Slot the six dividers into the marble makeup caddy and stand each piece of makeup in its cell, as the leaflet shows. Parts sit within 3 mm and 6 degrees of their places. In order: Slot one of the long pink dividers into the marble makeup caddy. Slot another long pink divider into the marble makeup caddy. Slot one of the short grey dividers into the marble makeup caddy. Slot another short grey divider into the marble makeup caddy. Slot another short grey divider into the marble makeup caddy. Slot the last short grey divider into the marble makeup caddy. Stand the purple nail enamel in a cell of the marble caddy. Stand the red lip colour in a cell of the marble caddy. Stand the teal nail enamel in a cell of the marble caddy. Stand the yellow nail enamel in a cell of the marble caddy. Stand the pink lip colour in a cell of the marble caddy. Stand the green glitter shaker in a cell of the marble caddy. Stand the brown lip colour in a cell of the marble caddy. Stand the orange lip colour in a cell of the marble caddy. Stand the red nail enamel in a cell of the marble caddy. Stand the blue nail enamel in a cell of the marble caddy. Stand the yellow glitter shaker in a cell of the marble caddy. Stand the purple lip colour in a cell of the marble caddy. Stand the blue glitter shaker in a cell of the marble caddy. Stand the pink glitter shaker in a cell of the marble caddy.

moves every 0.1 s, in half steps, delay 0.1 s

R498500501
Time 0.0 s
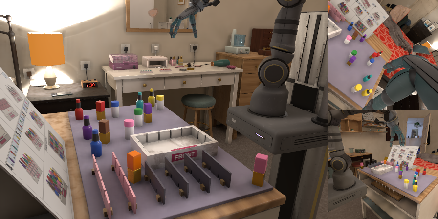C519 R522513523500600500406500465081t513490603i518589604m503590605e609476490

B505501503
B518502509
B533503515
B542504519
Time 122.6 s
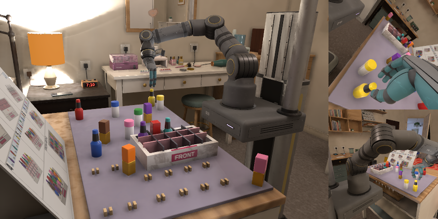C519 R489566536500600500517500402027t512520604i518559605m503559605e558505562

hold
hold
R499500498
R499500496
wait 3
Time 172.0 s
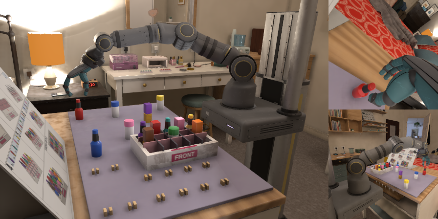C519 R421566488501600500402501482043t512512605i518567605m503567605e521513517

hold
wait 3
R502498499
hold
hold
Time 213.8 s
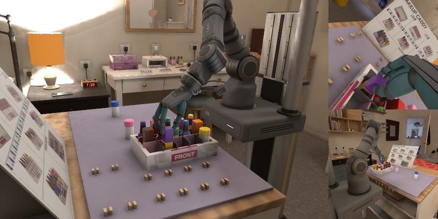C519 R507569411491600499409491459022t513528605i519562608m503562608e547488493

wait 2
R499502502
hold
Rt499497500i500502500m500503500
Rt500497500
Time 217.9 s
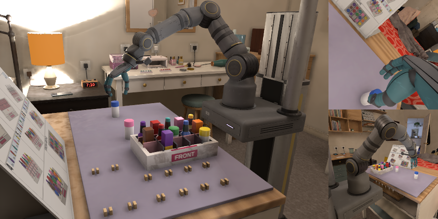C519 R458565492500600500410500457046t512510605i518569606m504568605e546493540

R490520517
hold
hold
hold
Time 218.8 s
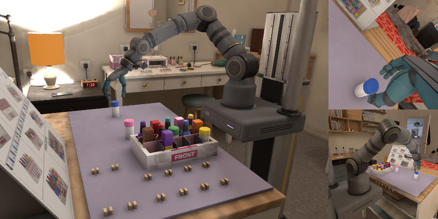C519 R455571497500600500409500458046t512510605i518569606m504568605e543496543

R500526500
hold
hold
hold
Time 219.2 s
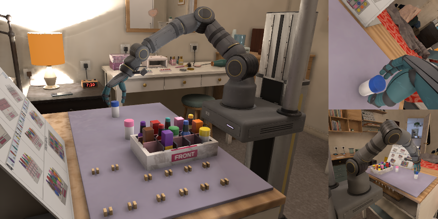C519 R454576497500600500409500457046t512510605i518569606m504568605e542498542

Rt501507500i500495500m500496500
Rt500506501i501498501m499498501
Ri501498501m499498501
Rt500506500i501498501m499498501
Rt501507500
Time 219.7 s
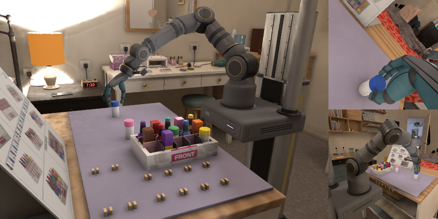C519 R454576497500600500409500457039t513515605i519567606m503566606e542497542

Rt501507500m500498501
Rt501506500i500498501m500498501
Rt501506499i500498500
Rt501507499i500498500m500498500
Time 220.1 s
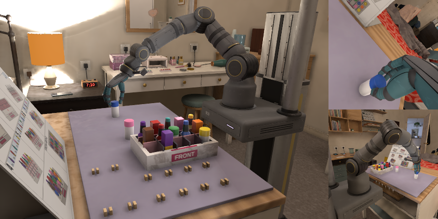C519 R454576497500600500409500457029t513523605i519564607m503564607e542497542

Rt500507499i500497500m500497500
Rt500507498i500498500
Rt499507498
Rt499507498m500497500
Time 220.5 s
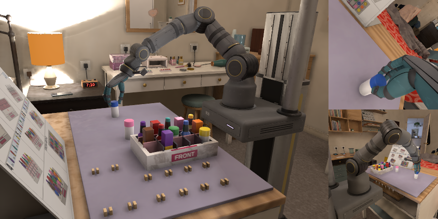C519 R454576497500600500409500457026t514526605i520565607m503563608e542497542

R500498500t500507498
R501484498
R505468488
R516454465500494500500
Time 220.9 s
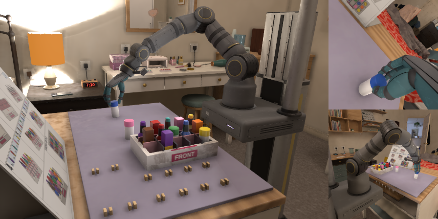C519 R455576497500600500409500458025t513527605i520565607m502564608e542497542

R527450439500490500500
R542452410499480498500e510480483
R550458394499474498500e506486482
R556460384500468500500e497492482
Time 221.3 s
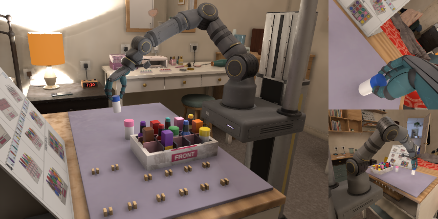C519 R459568489500600500412500453025t513527605i520565607m502564609e544493540

R555462380500466500500
R557462379500466500500
R555464380499466498500
R558464381500466500500
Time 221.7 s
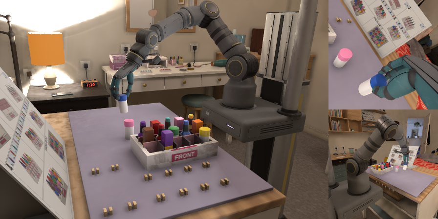C519 R468561468500600500423500437025t513527605i520565607m502564609e544492536

R557462379500466500500
R558464381500466500500
R555462380499466498500e466514457
R555464380498466499500
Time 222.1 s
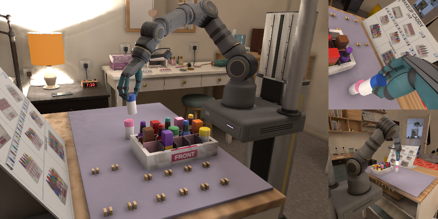C519 R478555447499600501437500422025t513527605i520565607m502564609e541492529

R555462380498466501500
R558464381498466501500
R556468384500468500500
R552482391500474500500
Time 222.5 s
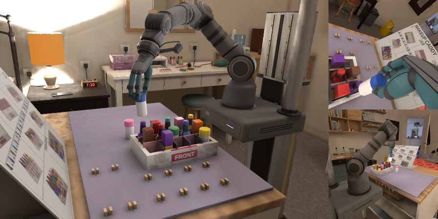C519 R488548427500600500454500411025t513527605i520565607m502564609e535494519

R545500405500482500500e480522433
R531518436498490501500
R516528465
R505522488
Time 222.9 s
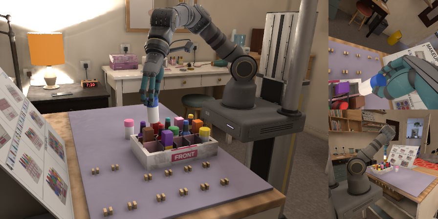C519 R496547409500600501466501406025t513527605i520565607m502564609e531498508

hold
hold
hold
R499514502495500503500
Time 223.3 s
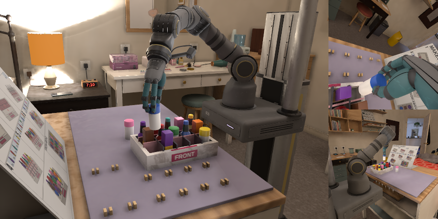C519 R497550408500600500466500406025t513527605i520565607m502564609e531498507

R499532504490500509500
R499554504488500509500
R499564504489500507500
R501570502
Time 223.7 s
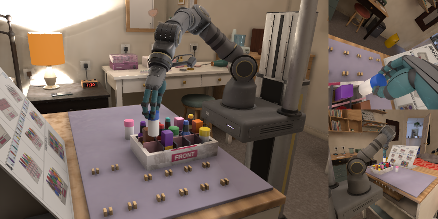C519 R496556408495600495466494406025t513527605i520565607m502564609e531498509

R501570502
R501564502
R499556502
R498542501
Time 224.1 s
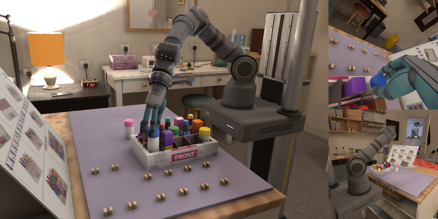C519 R496568408495600493466492406025t513527605i520565607m502564609e530499508

R500530500
R500518500
hold
hold
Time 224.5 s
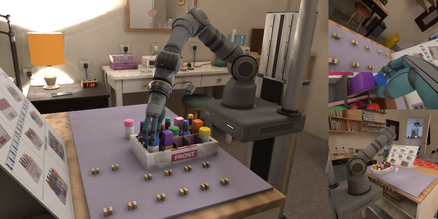C519 R496573408495600493466492406025t513527605i520565607m502564609e529500506

R499502502
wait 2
Rt499496500i500501500m500504500
Rt500496500i500502500
Rt500496500i500503500m500504500
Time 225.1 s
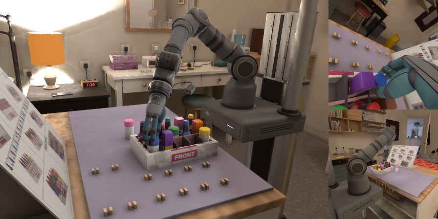C519 R496573408495600493466492406027t513526604i520566607m502564609e529500506

Rt500495500i500502500
Rt499496500
Rt499498500i499502499m501502499
Rt499500500m501502499
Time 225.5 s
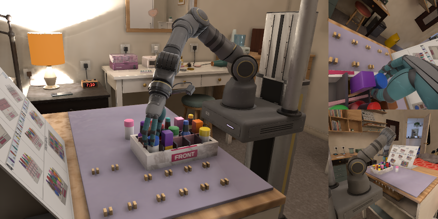C519 R496574408495600493466492406035t513521605i520568607m502568609e529500506

Ri498502499m501502499
Ri499502499m500502499
Rm500502499
hold
Ri500499500m500500499
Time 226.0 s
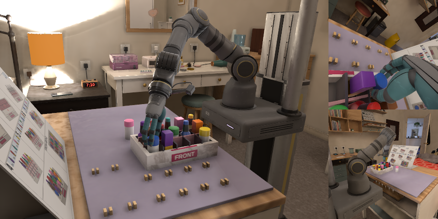C519 R496573408495600493466492406039t512521605i518571606m503571607e529500506

hold
R500496500
R500482500m500499499
R500464500
R497436503e505492519
R493420512e507488527
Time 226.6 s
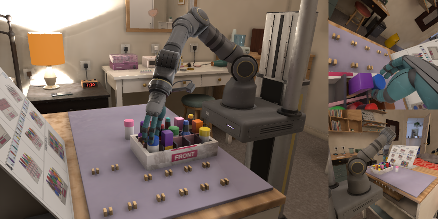C519 R496571408495600493466492406037t512521605i518570606m503570605e530500506

R476434544502506499500e509486543
R456466578503514497500e511486557
R441498605505522495500e511490565
R435514614505524495500e511494565
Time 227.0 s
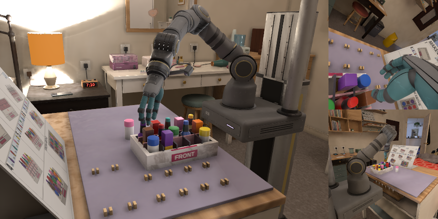C519 R493560414495600494463493407037t512521605i518570606m503570605e531497513

R436518616507526494500e514496560
R437520614507526494500
R445522604507522494500
R451524589505518495500
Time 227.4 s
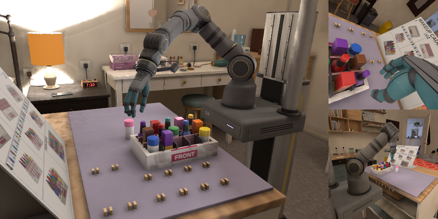C519 R482563434498600498450497414037t512521605i518570606m503570605e533497524

R467528563
R479530537
R491522515
hold
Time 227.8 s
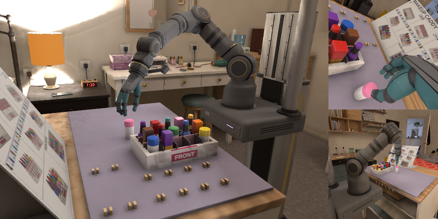C519 R476568446500600500443500418037t512521605i518570606m503570605e534498529

hold
hold
R498514501t501490500i500498499m500498500
R496530501t501489500m500499500
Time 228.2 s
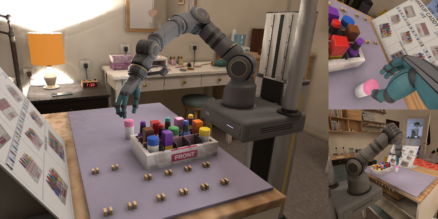C519 R475569447500600500443500418037t512520605i518570606m503570605e533498529

R496540499
R498538499
R500526500t500499500
hold
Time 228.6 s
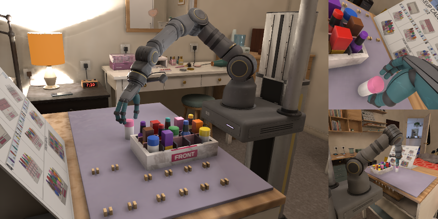C519 R475575447500600500443500418046t512510605i518568605m503569605e532500528

R500502500
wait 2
Rt501507500i501498501m500498501
Rt500506501i502498501m499498501
Rm499498501
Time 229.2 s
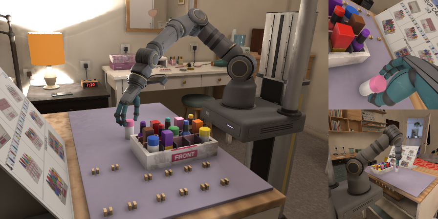C519 R475576447500600500443500418042t513513605i518567605m503568606e531500528

Rt500506500i500498501m500498501
Rt501507500m500498501
Rt501507500i500498501m500498501
Rt501506500m500498501
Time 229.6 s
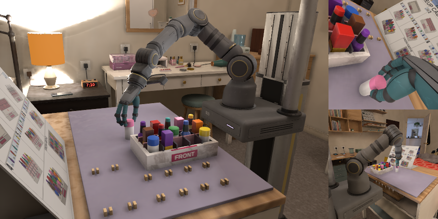C519 R475576447500600500443500418033t513520605i519565607m503566607e531500528

Rt501506500i500498501m500498501
Rt501506499i500498500m500497500
Rt500507499m500497500
Rt500507499i499497500m500497500
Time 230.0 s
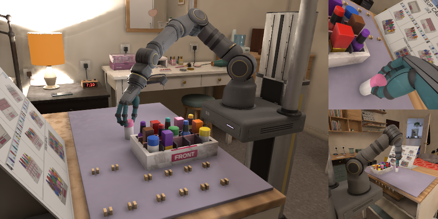C519 R475576447500600500443500418027t514525605i520565607m502564608e531500528

Rt499508498i499498500
hold
R500498500
R500484500t500507498m501496499
R502464499
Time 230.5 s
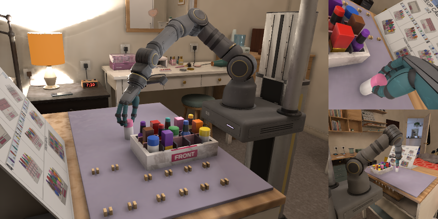C519 R475576447500600500443500418025t513527605i519566608m502564608e531500528

R507434496500494500500e510494516
R516412492500486500500e512494522
R536398480500478500500e514494521
R558396470500472500500
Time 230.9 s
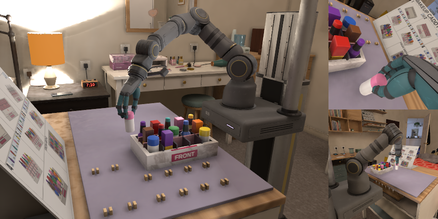C519 R476567446500600500446500416025t513527605i519566608m503564608e533499530

R581412456500468500500
R600432447500464500500
R610456440501464498500
R618472438501464498500
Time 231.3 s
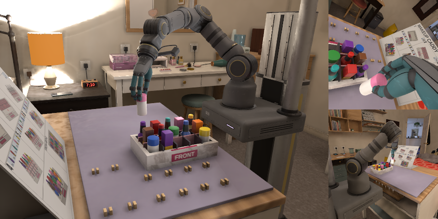C519 R488551439499600500461500408025t513527605i519566608m503564608e536496531

R620484437499466498500
R618490438500466500500
R609496442500472500500e497494472
R594502448500478500500
